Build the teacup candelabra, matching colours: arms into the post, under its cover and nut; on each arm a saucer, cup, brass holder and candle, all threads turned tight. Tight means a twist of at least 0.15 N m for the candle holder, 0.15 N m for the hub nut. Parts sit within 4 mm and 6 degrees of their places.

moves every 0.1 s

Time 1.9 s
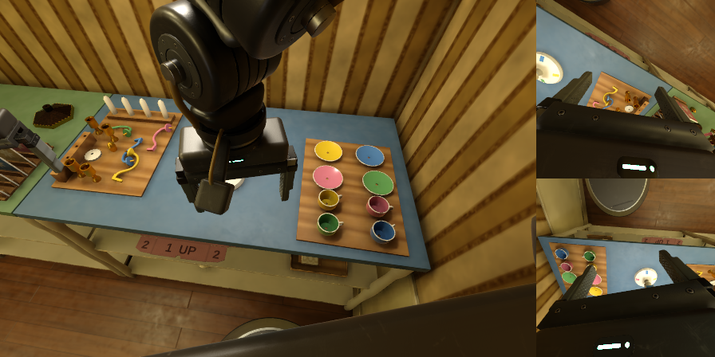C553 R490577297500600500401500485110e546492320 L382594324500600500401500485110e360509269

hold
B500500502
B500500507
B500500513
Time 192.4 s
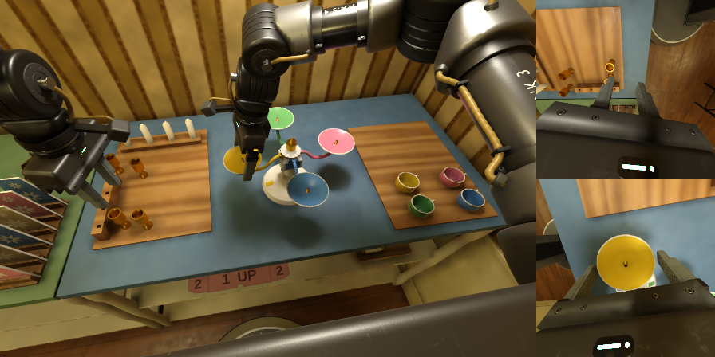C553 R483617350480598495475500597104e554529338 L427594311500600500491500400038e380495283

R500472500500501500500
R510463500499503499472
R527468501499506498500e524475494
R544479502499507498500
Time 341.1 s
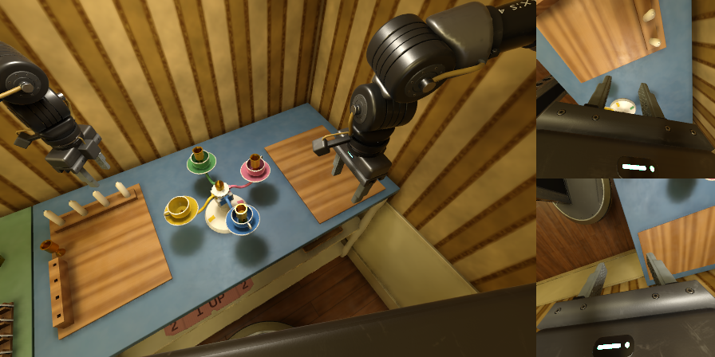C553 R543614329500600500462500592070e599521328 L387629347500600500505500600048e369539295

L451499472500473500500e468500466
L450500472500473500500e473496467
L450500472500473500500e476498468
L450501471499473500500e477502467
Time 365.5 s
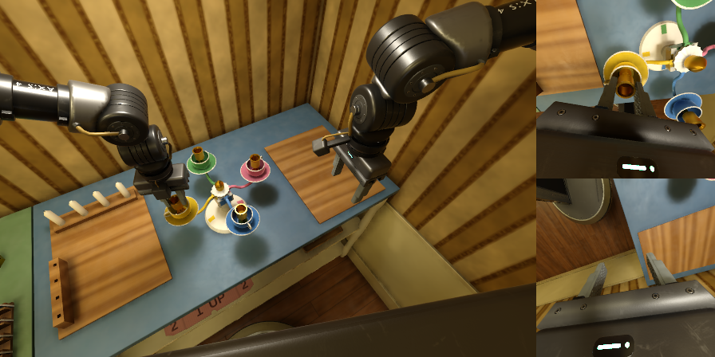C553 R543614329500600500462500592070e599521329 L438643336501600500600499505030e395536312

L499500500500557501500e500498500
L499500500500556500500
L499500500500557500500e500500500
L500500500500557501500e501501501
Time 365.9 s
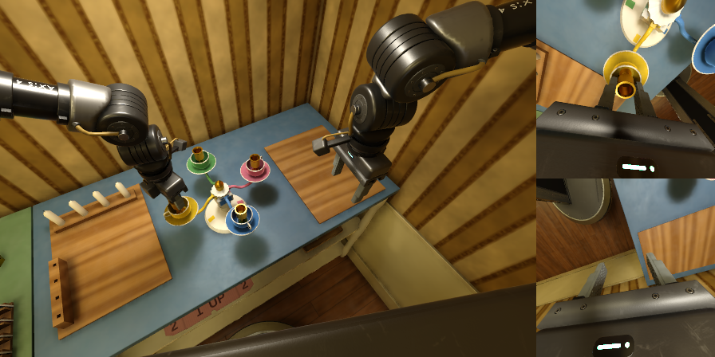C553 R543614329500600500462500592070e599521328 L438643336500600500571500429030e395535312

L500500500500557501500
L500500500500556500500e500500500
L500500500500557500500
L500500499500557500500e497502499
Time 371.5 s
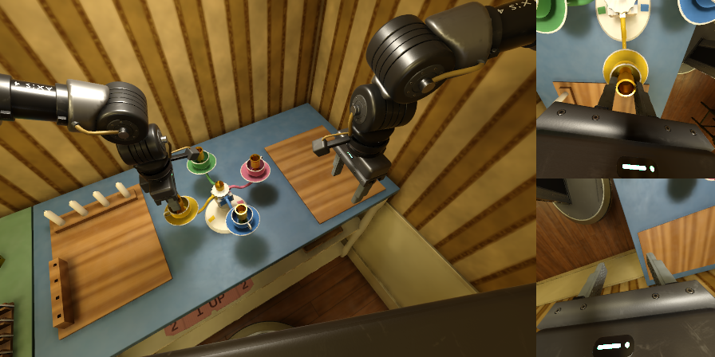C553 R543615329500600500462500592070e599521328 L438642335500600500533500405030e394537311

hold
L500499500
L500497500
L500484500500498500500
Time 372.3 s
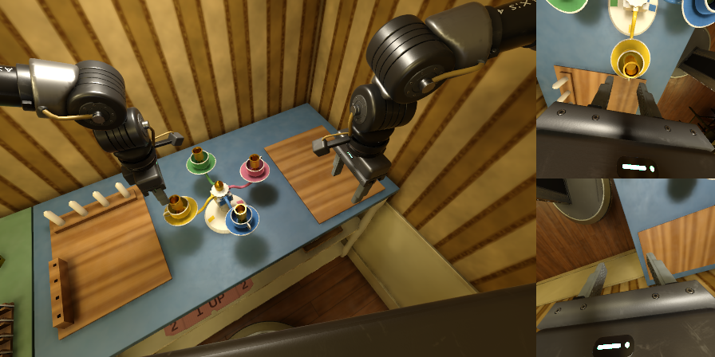C553 R543615329500600500462500592070e598521329 L430631335500600500550500413040e386530306

L448498498500473500500
L448500499500473500500
L448500498500473500500
L451500497500474500500
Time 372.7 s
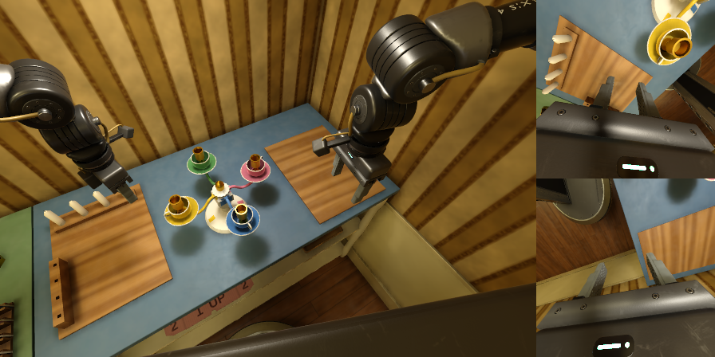C553 R543615329500600500462500592070e599521328 L409631335501600500580500440039e372531295

L452500497500476501500
L458500498500479501500
L468500499500484500500e488499486
L483500500500491500500e495497493
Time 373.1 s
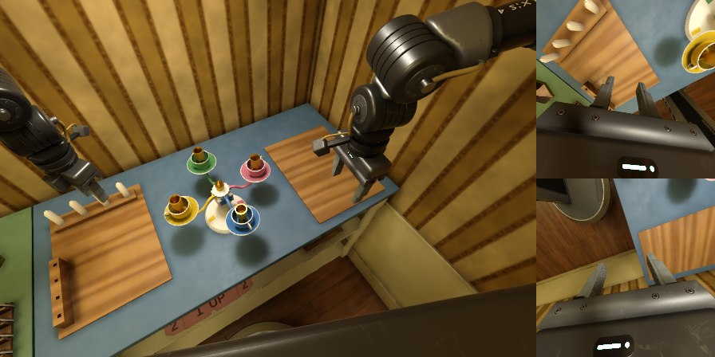C553 R543614329500600500462500592070e599521329 L391631334501600500594499467039e363533287

L495499500e499498498
Le500500500
hold
B500500499
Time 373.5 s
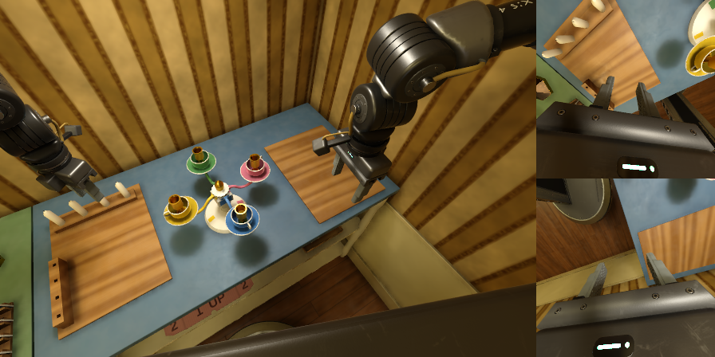C553 R543614329500600500462500592070e598520328 L389630334500600500595500470039e362532287

B500500490
B500500473
R502500500 L502500501 B500500455
L504499502 B500500444
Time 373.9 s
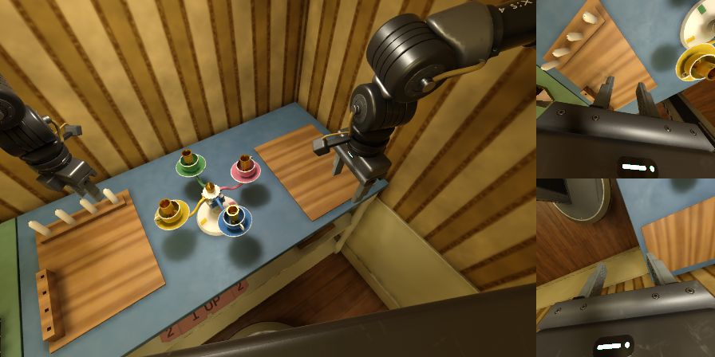C553 R543614329500600500462500592070e600520329 L390631334501600500595500470039e364532287

R504501500 B500500441
L502499500 B500500446
B500500458
B500500476
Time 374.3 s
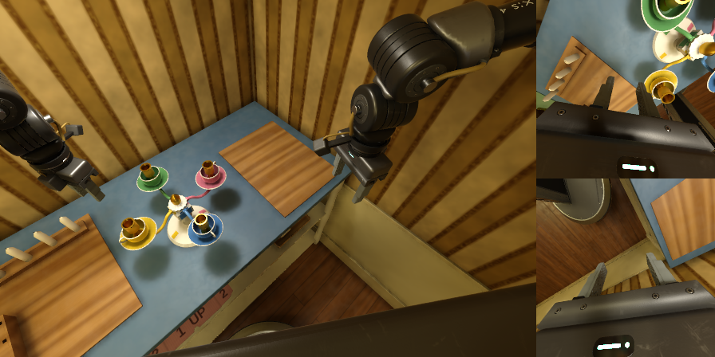C553 R543614329500600500462500592070e598521328 L389630334500600500595500470039e362532287

L497501498
R497499500 L497501498
L498500499
hold
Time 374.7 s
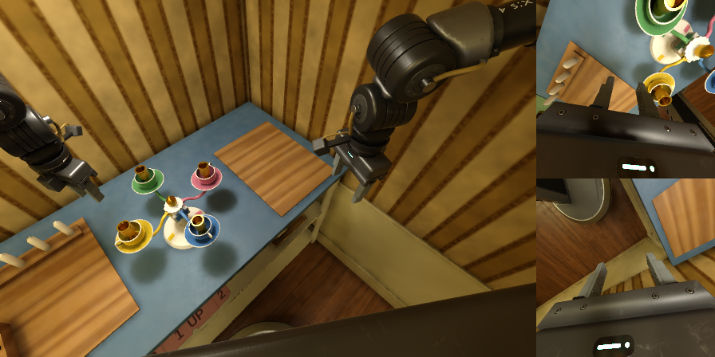C553 R543614329500600500462500592070e599520328 L390631334500600500595500470039e363532287

hold
hold
hold
hold
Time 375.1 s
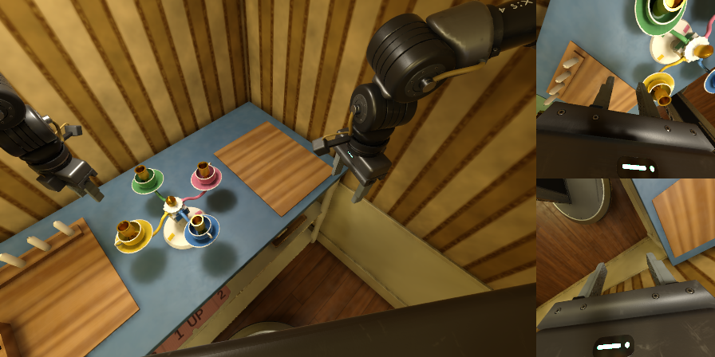C553 R543614329500600500462500592070e598520328 L389631334500600500595500470039e362532287

L487508500500493500500e493513495
L474516500500485500500e488520490
L464523500500480500500
L459525500500478500500
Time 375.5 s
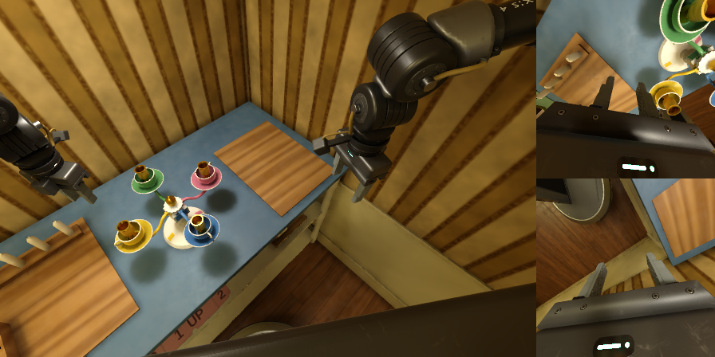C553 R543614329500600500462500592070e599520328 L380636334500600500599500487039e359538284

L458526500500477500500
L458526500500477500500
L459525500500477500500
L459525501501477501500
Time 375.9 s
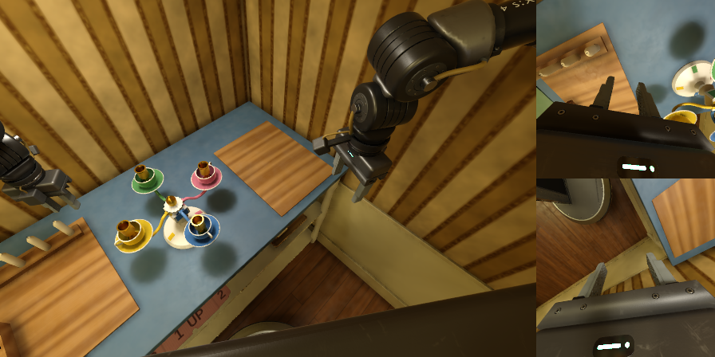C553 R543614329500600500462500592070e599520328 L363647334501600499598499521039e356547282

L458525501501477501500
L460524500500478500500
L466521500500481500500
L475515501500486501500
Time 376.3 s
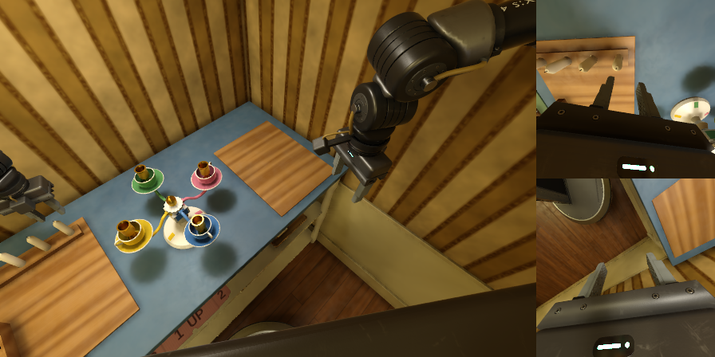C553 R543614329500600500462500592070e599520328 L346657334501600500586499551039e358556283

L487508501500492501500
L496502500
hold
hold
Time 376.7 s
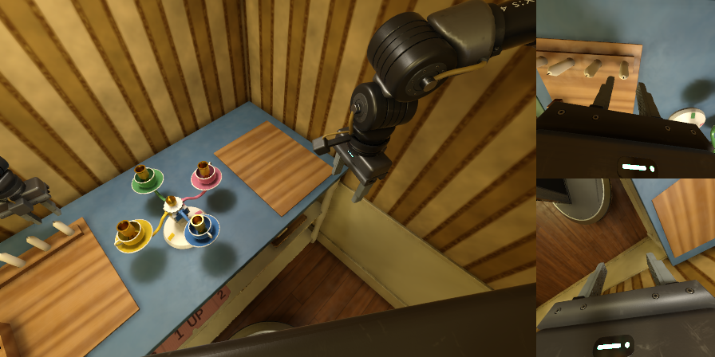C553 R543614329500600500462500592070e599520328 L342659334500600500582500557039e358558284

L498510499
L496520499
L497525499
L499525500
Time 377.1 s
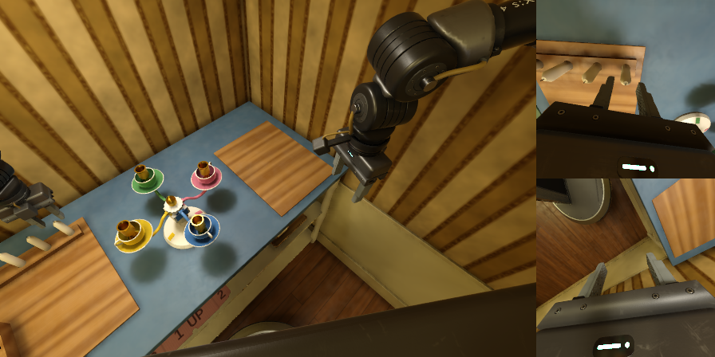C553 R543614329500600500462500592070e599520328 L341666334500600500582500557039e360563285

L501524500501500500500
L501521500
L500516499
L500510500
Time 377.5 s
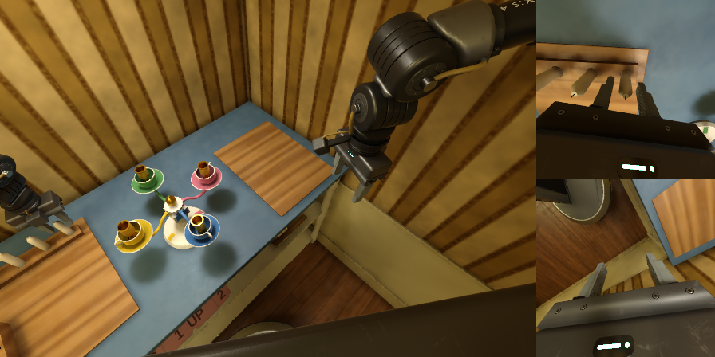C553 R543614329500600500462500592070e599520328 L341675334500600500582500557039e363570287

L500505500
hold
hold
L500499500500500500461
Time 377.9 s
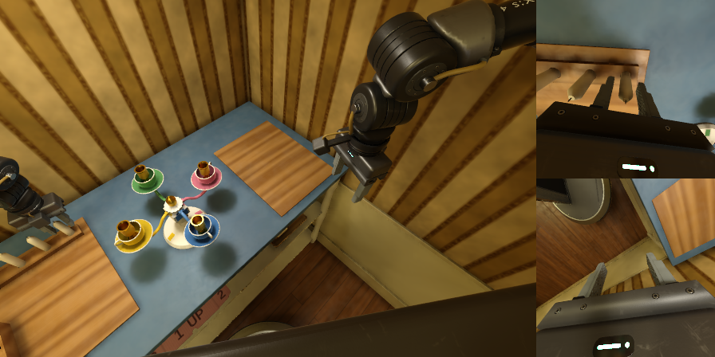C553 R543614329500600500462500592070e599520328 L341676334500600500582500557039e364571287

hold
hold
hold
hold
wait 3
